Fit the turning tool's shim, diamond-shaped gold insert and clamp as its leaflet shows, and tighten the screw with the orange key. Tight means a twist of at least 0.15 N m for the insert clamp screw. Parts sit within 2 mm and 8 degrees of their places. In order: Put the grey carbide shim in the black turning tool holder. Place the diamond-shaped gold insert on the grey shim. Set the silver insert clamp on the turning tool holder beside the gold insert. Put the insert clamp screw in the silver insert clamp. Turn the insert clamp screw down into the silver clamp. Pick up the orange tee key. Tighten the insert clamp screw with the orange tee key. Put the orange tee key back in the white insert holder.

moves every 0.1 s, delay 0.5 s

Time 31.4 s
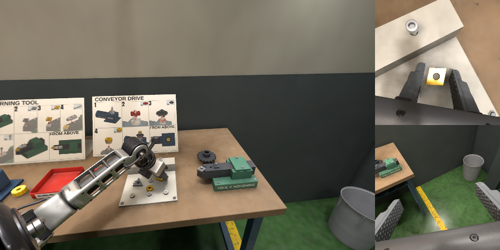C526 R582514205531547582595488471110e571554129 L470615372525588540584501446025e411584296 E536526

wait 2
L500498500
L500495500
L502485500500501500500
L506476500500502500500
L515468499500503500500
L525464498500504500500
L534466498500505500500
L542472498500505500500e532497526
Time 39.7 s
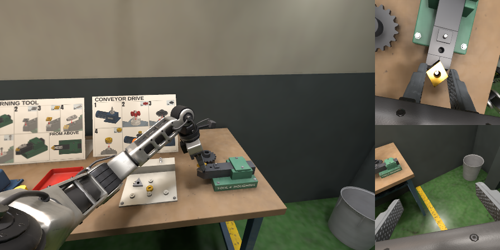C526 R582515205531547582595488471110e571554129 L510598369533594504513500401032e442574322 E536526

hold
L500501500
hold
hold
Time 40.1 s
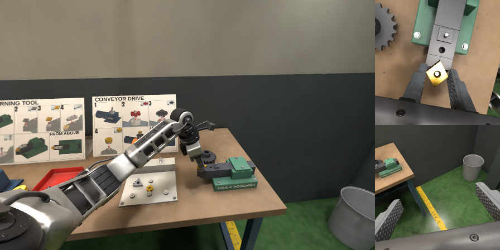C526 R582515205531547582595488471110e571554129 L510601369534594504513500401032e441575322 E536526

L500501500500500500515
L500501500500500500509
hold
hold
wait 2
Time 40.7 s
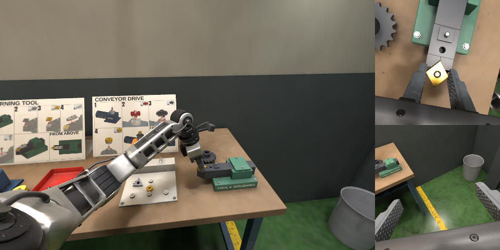C526 R582515205531547582595488471110e571554129 L510601369534594504513500401032e441575322 E536526

L500497500
L498494500500498500500
L493490499500494500500
L485487496500489499500
L474487494500481499500
L464490492500474499493e467505486
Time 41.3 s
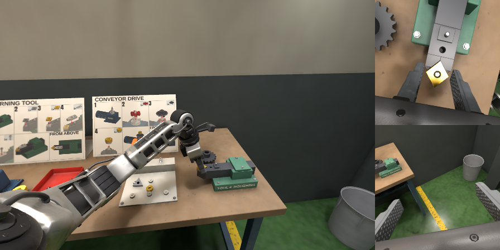C526 R582515205531547582595488471110e571554129 L510601369534594504513500401041e441575321 E536526

L457493490500471498500e463506481
L454496489501469498500e461504477
L453498489501468499500e463502475
L453500489501469499500e467502474
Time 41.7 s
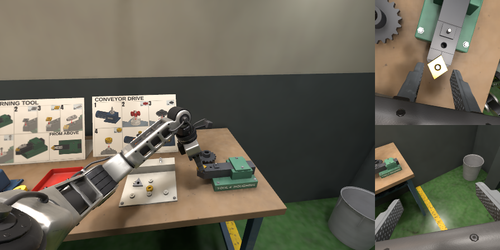C526 R582515205531547582595488471110e571554129 L505596367534594509526500403041e434575320 E536526

L452501489501469499500e465497473
L451502489501468500500e467494473
L451502488501468500500e471494472
L451502488501468500500e475496471
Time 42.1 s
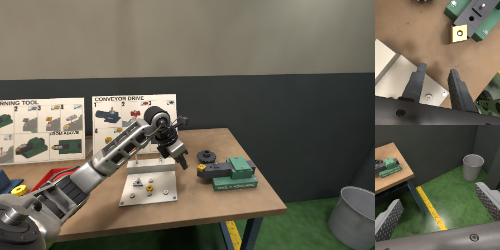C526 R582514205531547582595488471110e571554129 L486593363529592525566500425034e417577310 E536526

L450503488501468500500e477493471
L450504487501468500500e477489472
L450504486501468501500e478487473
L450504486501468501500e481486474
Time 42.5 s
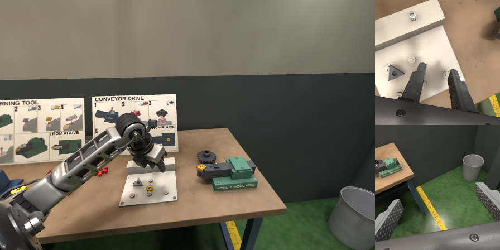C526 R582514205531547582595488471110e571554129 L465594358515591538593500464034e403575297 E536526

L450504486502468501500e485487475
L450505485501468502500e490494476
L450505485501468502500e492494478
L450506485501468502500e494497479
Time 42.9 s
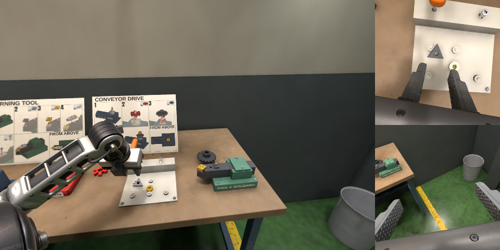C526 R582514205531547582595488471110e571554129 L443594352496590542599499512034e393571284 E536526

L450506483501468502500e499504481
L452506483501468502500e501506484
L453507483500468502500e497497487
L453507483500468502500e496495489
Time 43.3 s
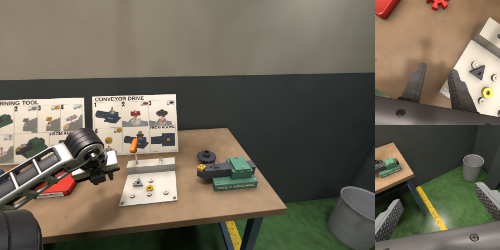C526 R582515205531547582595488471110e571554129 L422596345475589537582499557034e388568273 E536526

L453508483500469502500
L454509483500469502500e499499494
L455510482500468502500e497493497
L457511483500469503500e499497500
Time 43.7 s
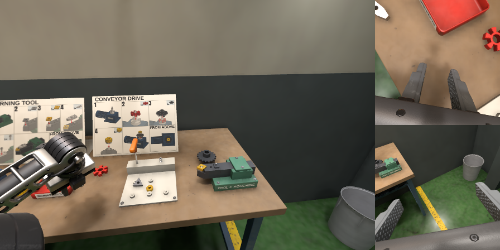C526 R582514205531547582595488471110e571554129 L400599338458588522545500589034e387568265 E536526

L462514485500472502500e500500503
L469516487499475502500e497495505
L479513491499481502500e497494506
L488509495500489501500
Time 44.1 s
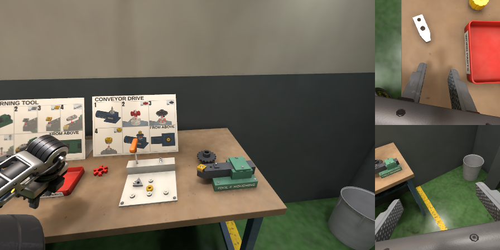C526 R582514205531547582595488471110e571554129 L379602330450587499498500600034e386567263 E536526

L495505498500495500500
hold
hold
hold
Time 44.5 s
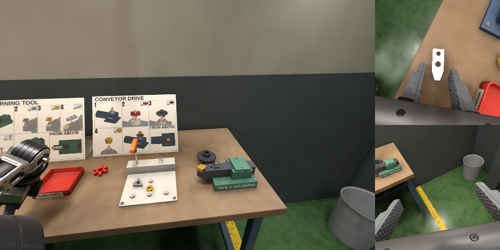C526 R582514205531547582595488471110e571554129 L365608324452585479461500592034e386566264 E536526

L500502501
L500505501
L499509501
L499512501501501500500
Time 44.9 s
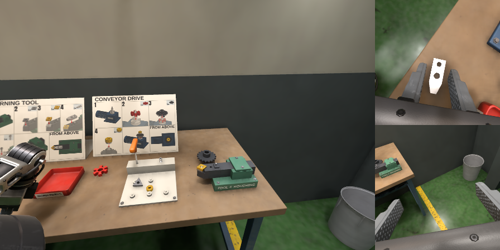C526 R582514205531547582595488471110e571553129 L361610323454585474451500587034e386566265 E536526

L500512501
L500511501500500500500
L500508501
L500504500
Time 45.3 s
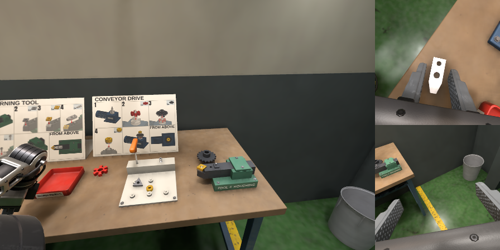C526 R582514205531547582595488471110e571553129 L361613323454585474451500587034e386566265 E536526

L500501500
hold
hold
L500500500500500500480
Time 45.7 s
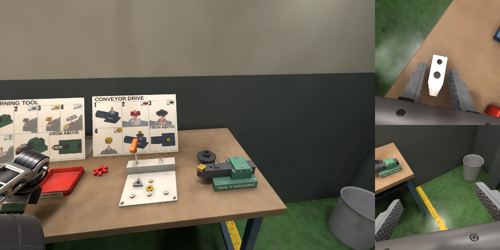C526 R582514205531547582595488471110e571553129 L361617324454585474452500587034e387567266 E536526

hold
hold
hold
hold
hold
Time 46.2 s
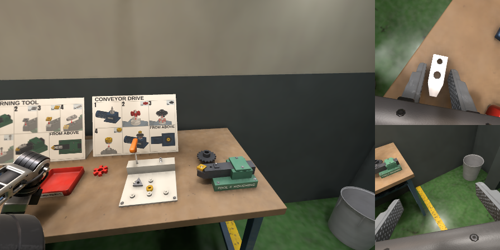C526 R582514205531547582595488471110e571553129 L361618324454585475452500588034e387567265 E536526

L500498500500500500490
L501494500500501500500
L504487502500505500500
L508480504500510500500
L517474507500518500500
L527471511500525500500
L536474514500529500500
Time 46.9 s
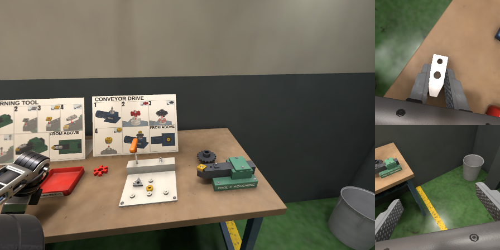C526 R582514205531547582595488471110e571553129 L361617324454585475452500588022e387567265 E536526

L542478516500531500500
L546482518500531500500
L548486518500531500500
L549488518500532500500
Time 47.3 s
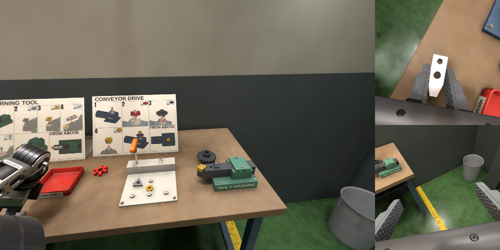C526 R582514205532547582595488471110e571553129 L367608326450585486472499596022e385563262 E536526

L550489518500532500500
L551491518499531499500e502501517
L552492518499531499500
L552493518500532500500
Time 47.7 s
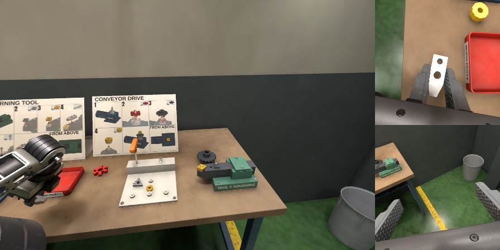C526 R582514205532547582595488471110e571553129 L386598334448585510519499598022e384560264 E536526

L552494517500532500500e504500522
L553494517500532499500e506500524
L554494516501532499500
L554495516501531499500
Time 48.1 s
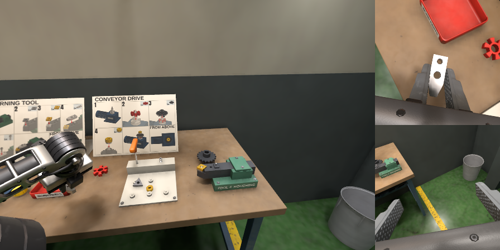C526 R582515205531547582595488471110e571554129 L408594341459585533563500578022e384559272 E536526

L554495516500531499500
L554496515500532500500
L554497514500532500500
L554498514500532499500
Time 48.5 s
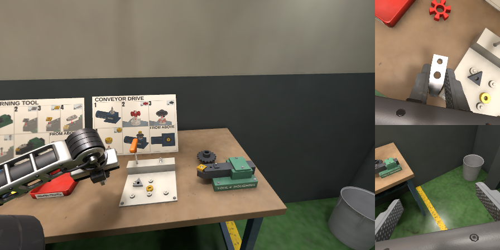C526 R582515205531547582595488471110e571554129 L432591349479585548592500539022e386557283 E536526

L554498514500532499500
L554498513500531499500
L553498513500531499500e529459533
L553500512500532499500
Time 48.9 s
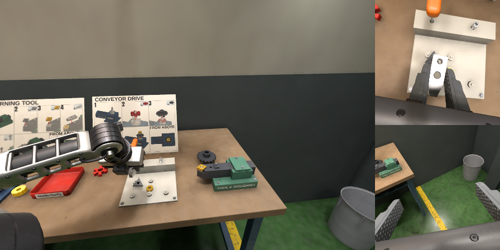C526 R582515205531547582595488471110e571554129 L456590356504585553600501491022e390547297 E536526

L553501512499532499500
L552502512500532499500e548466527
L551503512501531499500e551478525
L546504512501529499500e548493522
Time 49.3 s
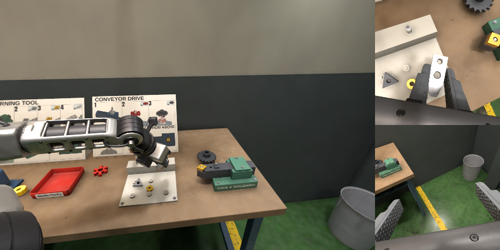C526 R582515205531547582595488471110e571554129 L480589361528585544584500445022e400529313 E536526

L541507510500526499500e542504518
L529507507500518499500e531507512
L517505505500511499500e520505507
L508502503501505499500
